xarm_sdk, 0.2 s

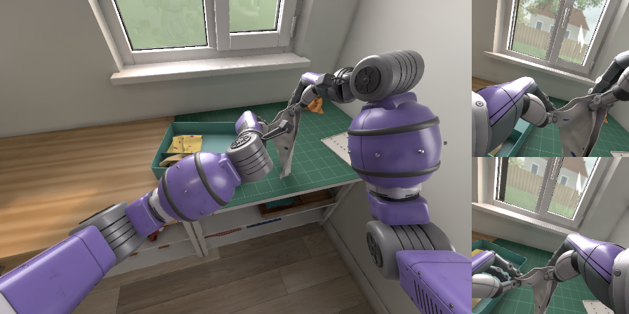R 611 -134 262, 26 32 -91, 96 6 29, 0, tips 14 39 126, 19 53 126, 4 53 126, -13 47 122. L 603 -68 204, 60 -55 -57, -77 -59 -24, 0, tips 15 -39 125, 22 -51 126, 6 -51 126, -13 -47 121. Base. Head 2 45. Camera 168 3 514, 71 3 -71, 4 -100 0
right.set_servo_cartesian([611.2, -134.3, 262.4, 162.3, -17.1, 99.0])
right.set_gripper_position(0)
right.move_thumb(13.7, 38.8, 125.8)
right.move_index(19.2, 52.9, 126.3)
right.move_middle(4.1, 52.7, 126.2)
right.move_ring(-12.9, 46.6, 121.9)
left.set_servo_cartesian([602.8, -68.0, 204.0, -157.7, -51.6, -70.1])
left.set_gripper_position(0)
left.move_thumb(15.1, -39.1, 124.7)
left.move_index(22.3, -50.6, 125.8)
left.move_middle(6.3, -50.9, 126.4)
left.move_ring(-12.8, -46.6, 121.2)
base.move(0.0, 0.0, 0.0)
head.move(2.1, 44.9)

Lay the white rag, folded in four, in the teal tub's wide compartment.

right.set_servo_cartesian([611.1, -135.2, 266.8, 160.8, -20.2, 102.0])
right.move_thumb(16.5, 62.7, 117.0)
right.move_index(19.3, 39.2, 121.2)
right.move_middle(4.7, 46.5, 123.3)
right.move_ring(-12.8, 47.0, 121.5)
left.set_servo_cartesian([603.9, -63.9, 215.3, -157.0, -47.1, -75.2])
left.move_thumb(19.5, -74.0, 106.3)
left.move_index(18.2, -28.2, 114.7)
left.move_middle(4.9, -38.7, 119.5)
base.move(0.1, -0.3, 0.0)
head.move(2.0, 44.9)
